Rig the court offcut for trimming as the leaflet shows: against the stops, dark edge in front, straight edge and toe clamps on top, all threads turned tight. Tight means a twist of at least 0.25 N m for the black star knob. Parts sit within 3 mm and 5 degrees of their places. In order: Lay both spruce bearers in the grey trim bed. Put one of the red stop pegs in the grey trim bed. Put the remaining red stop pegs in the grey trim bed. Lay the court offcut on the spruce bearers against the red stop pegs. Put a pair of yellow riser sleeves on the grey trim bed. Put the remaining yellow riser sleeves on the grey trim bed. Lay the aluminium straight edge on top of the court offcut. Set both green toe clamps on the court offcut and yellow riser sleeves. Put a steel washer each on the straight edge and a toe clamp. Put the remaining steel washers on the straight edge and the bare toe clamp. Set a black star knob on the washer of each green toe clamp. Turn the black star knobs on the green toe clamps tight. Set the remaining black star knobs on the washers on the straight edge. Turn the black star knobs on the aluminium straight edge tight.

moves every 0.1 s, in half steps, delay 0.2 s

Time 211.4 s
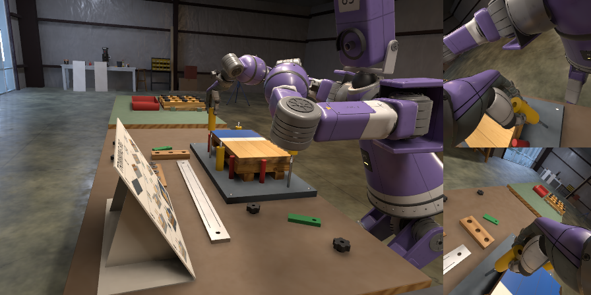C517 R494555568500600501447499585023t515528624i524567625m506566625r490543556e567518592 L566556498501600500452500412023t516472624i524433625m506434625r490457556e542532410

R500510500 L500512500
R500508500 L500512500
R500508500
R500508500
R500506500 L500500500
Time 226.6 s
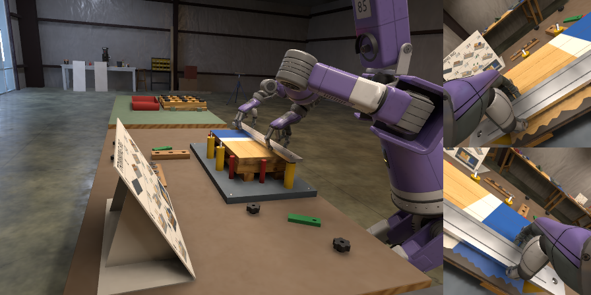C517 R534578604501600500404501471044t516516625i524576625m507576625r490542556e630528620 L558578525500600499596500529044t515483624i524423625m506423625r489457555e553506468

hold
hold
hold
R500500500
R500502500t501519496i499489498m499492498r500501500 L500500500t501482497i499509499m500508498
Rt500506499i500496499m500497499 Lt500494500i500503500m500503500
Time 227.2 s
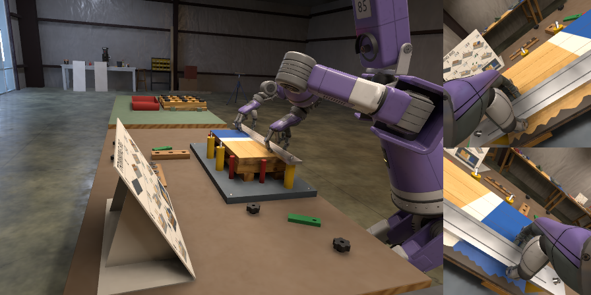C517 R534580604501600500404501471044t516516625i524576625m507576625r490542556e630528620 L558579525500600499596500529044t515483624i524423625m506423625r489457555e553507468

Rt500499500i500501500m500501500r500499500 Lt500501500i500499500m500499500
Rt500499500i500502500r500499500 Lt500501500i500499500
Rt500499500i500502500m500502500 Lt500501500i500498500m500498500
Rt500499500i500502500m500503500 Lt500502500i500498500m500498500
Rt500495500i500505500m500506500r500500502 Lt500506500i500494500m500494500r500501502
Rt500493500i500508500m500508500r500499505 Lt500507500i500493500m500493500r500501505
Rt500495500m500506500r500499505 Lr501502508
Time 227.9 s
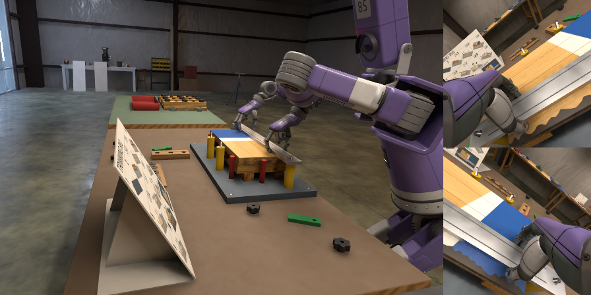C517 R534580604501600500404501471051t516513625i524578625m507579625r490542556e630528620 L558579525500600499596500529051t515486625i524421625m506420625r489457555e553507468

Rr500499506 Lr501502506
Ri499501500r500499505 Lr500501505
Rr500500504 Lr500500503
hold
Rr500500501 Lt500499500
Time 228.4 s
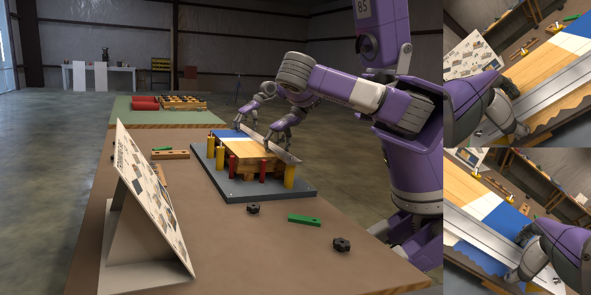C517 R534580604501600500404501471063t515507625i524586625m507586625r490540564e630528620 L558579525500600499596500529064t515493625i524414625m506414625r490460564e553507468

Lr500500501
R500496500 L499498498
R500476500 L499478496
R499454506500504500500 L495456486500498500500
R499446528500520500500t500501500 L482452456500494500500t501496500i500502500m500502500r500500499
R498450554500538500500t499500500 L468464421498490501500t500498500r500501500e500460417
R498464574500552500500t500505500i500497500m500498500 L458484394498488501500t500496500i500503500m500503500r500500499e502470396
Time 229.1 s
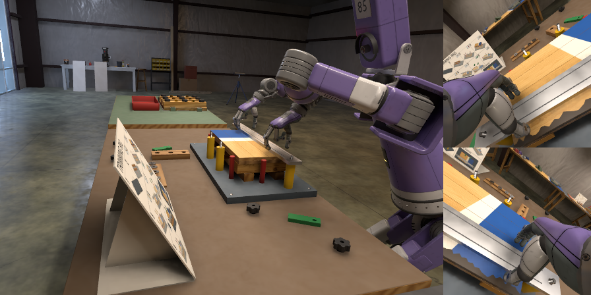C517 R534575605501600500404501472064t515507625i523586625m507586625r490540566e630527620 L558575524500600500596500529063t515492625i524414625m506414625r490460566e553505466

R501478584501560502500t500502500i500498500 L455500384500486503500t500491499i500505500m500505499r500500497e502490383
R506492591501564502500t500505500i500497500m500497500 L454524382500486503500t500498500i500501500m500501500r500499500e504514385
R509498588501562502500t499500500i500499500m500499500 L455544386498486501500i500501500m500501500r500500501e507530392
R513514588501564502500t500499500 L456560391498486501500t500504500i500499500m500499500e510542400
R516530585501564502500t500499500 L458568394498488501500t500502500i500501500m500501500e516546408
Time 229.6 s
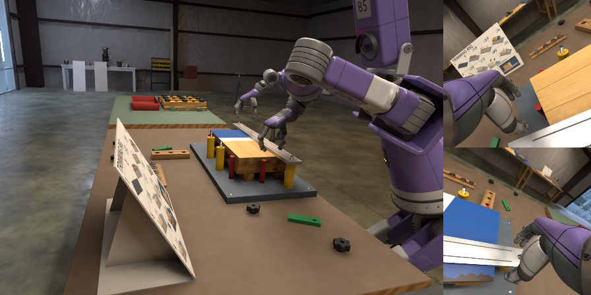C517 R534567624500600500402500518058t515510625i523584625m507584625r490540566e633524620 L547572498499600500592501539051t515485624i524419625m506419625r490460564e554501439

R520546587501564502500 L460574397498488501500e521544414
R524552585503564500500 L463572408500488503500
R524556579503564500500t500505500i500497500m500497500r500500499 L476560438500492503500
R525554576503564500500t500500499i501500500m499500500r500500501e478510494 L487548470
R529556576503564500500t500504500i500498500m500498500r500500499e474508492 L497530492
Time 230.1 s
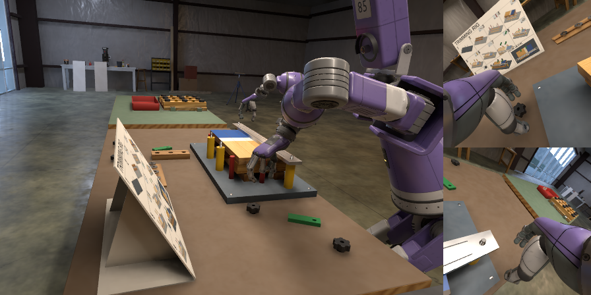C517 R539575646499600500428499569058t515510625i523583625m507583625r490540566e632526620 L536590470498600499587502550054t515488624i524419625m506419625r490460566e558512415

R531554572503564500500t500499500i501500500r500500501
R535554566503564500500i500499500m500499500 L500500500
R535554564503562500500t500499500
R527544552503552500500
R519534538500538500500
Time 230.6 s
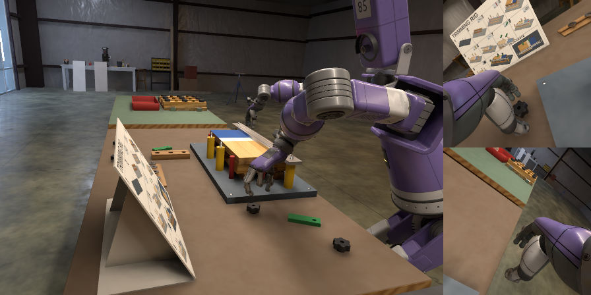C517 R547589666499600502478498598054t515513624i524581625m506581625r490540566e624530618 L535597466497600498586503551054t515488624i524419625m506419625r490460566e558516413

R511518522500522500500
hold
R500500500
hold
hold
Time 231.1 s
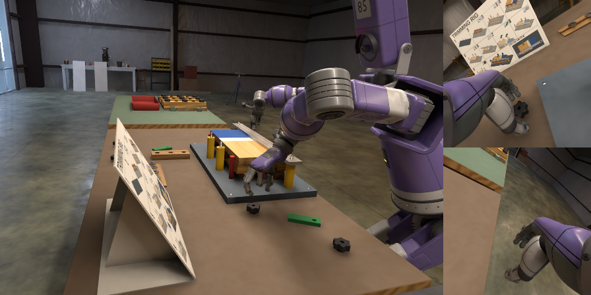C517 R551597675500600503508497600054t515512624i524581625m506581625r490540566e616534615 L535597466497600498586503551054t515488624i524419625m506419625r490460566e558516412

hold
B501498503
B503493513
B505486527
B507479541
R500502503 B510473552
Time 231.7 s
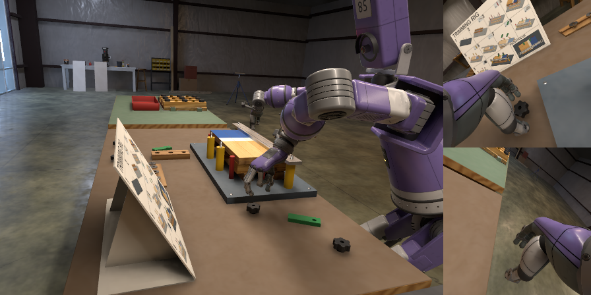C517 R549596674500600503506497600054t515512624i524581625m506581625r490540566e614534615 L535597465497600499585503552054t515488624i524419625m506419625r490460566e559516412

B512470559
B513467565
B513467564
B513468561
B511471555
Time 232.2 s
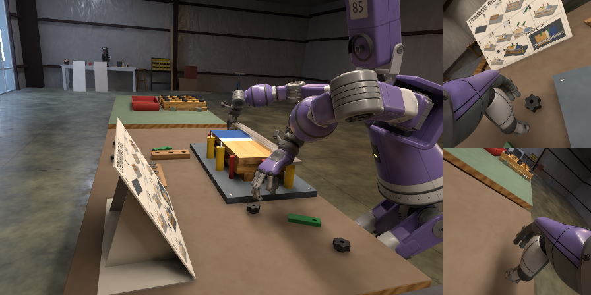C517 R514597666499600503487497599054t515512624i524581625m506581625r490540566e589534620 L540597458498600498574503567054t515488624i524419625m506419625r490460566e574516410

B509477545
B506484532
B503492517
B501496508
B499494511
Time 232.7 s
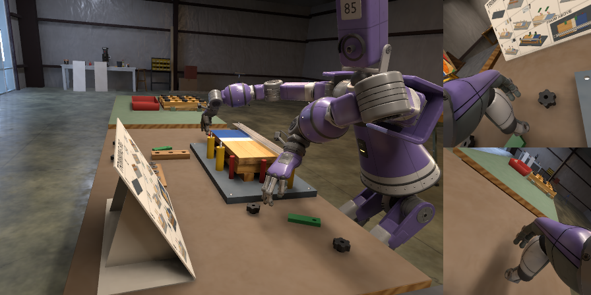C517 R482597652499600503469497595054t515512624i524581625m506581625r490540566e565534620 L545597453498600498561503579054t515488624i524419625m506419625r490460566e587516411

B499487524
B499479537
B499472547
B499468556
B500466560
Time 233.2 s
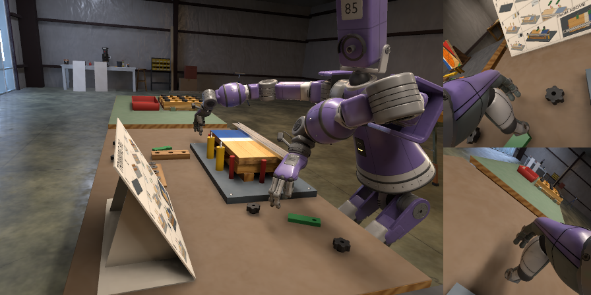C517 R472597645499600503463497593054t515512624i524581625m506581625r490540566e557534620 L550597451498600498555503584054t515488624i524419625m506419625r490460566e595516413

B500466561
B500467559
B500470552
B499475543
B499481535
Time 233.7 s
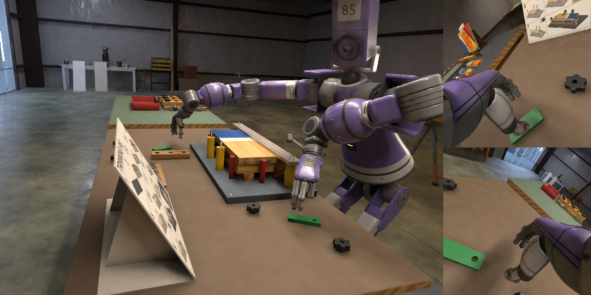C517 R447597622498600502444497583054t515512624i524581625m506581625r490540566e535534616 L564597449499600497536503593054t515488624i524419625m506419625r490460566e616516421

B499488522
hold
hold
R500502497 L502504499 B500500500
R497516492 L500520497
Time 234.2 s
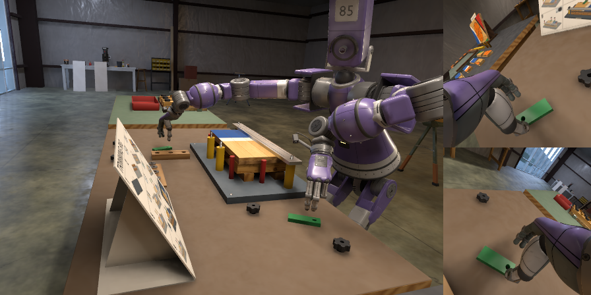C517 R436597609498600502435497576054t515512624i524581625m506581625r490540566e524534612 L571597450499600497526503597054t515488624i524419625m506419625r490460566e625516428

R494534489t500502500i500498500m500497500 L499536498t500498500i500502500m500502500e501538494
R496544491t500505500m500498500r500500499 L500546497t500494500i500503500e498546497
R498544494t500502500i500498500r500500499 L502548496500498500500t500498500i500502500e494542499
R499538498t500503500i500498500m500499500 L499540498t500497500i500501500m500501500e494532499
R500538500t500509499i499495499m500495499r500500499 L500536500t501491499i500505499m500505499r500500498e500538500
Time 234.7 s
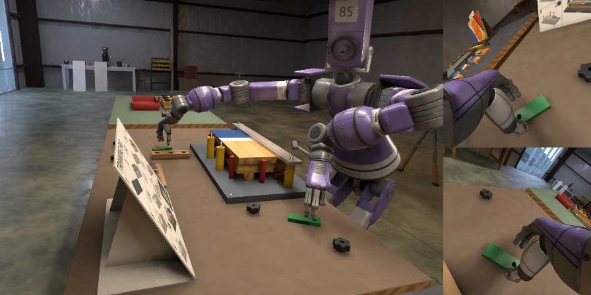C517 R435603607498600502435497576051t515514624i524580625m506580625r490540566e523538609 L571603449500600497525503597051t515486624i524421625m506420625r490460566e625522427

R500522500t500502500i500499500m500499500r500500501 L500520500t500498500i500501500m500501500r500500501e504528499
Rt500508499i500495500m500495499r500500499 Lt500492499i500505500m500504500r500500499
Rt500496500i500501500m500500501r500500501 Lt500503501i500499501m500499501r500500501
R500500500t500501500i500498500m500498500 Lt500500501i500502500m500502500
Rt500505500i500494500m500494500 Lt500495500i500506500m500507500
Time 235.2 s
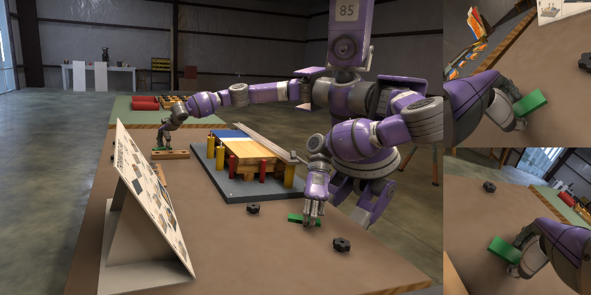C517 R435610607498600502435497576041t515520624i524576625m506577625r490540566e523541606 L571610449499600497525503597042t515480624i524424625m506423625r490460566e625529427

Rt500510500i500489500m500488500 Lt500489500i500513500m500512500
Rt500510500i500489500m500489500 Li500512500m500512500
Rt500502500i500499500m500500499 Lt500496499i500501499m500500499
Rt501510497i499498499m500499498r500500498 Lt501489497i499502498m500501498r500500498
Rt502518494i499495498m500496497r500500497 Lt502481494i499506497m500505496r500500497
